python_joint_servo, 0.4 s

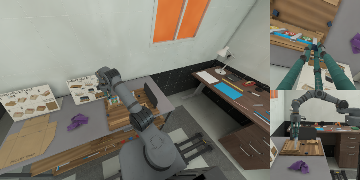R joints -13 -7 61 63 -18 66 -59, 666 201 176, 0 0 -100, -87 48 0, 25. Torso joints 888. Base. Camera 16 142 922, 64 -23 -73, -34 -94 0
arm.servo_j([-0.232, -0.116, 1.069, 1.096, -0.310, 1.143, -1.029])
arm.gripper.move(0.025)
torso.move(0.888)
base.move(0.000, 0.000, 0.000)

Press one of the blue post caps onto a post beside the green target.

arm.servo_j([-0.232, -0.114, 1.090, 1.092, -0.303, 1.123, -1.015])
arm.gripper.move(0.000)
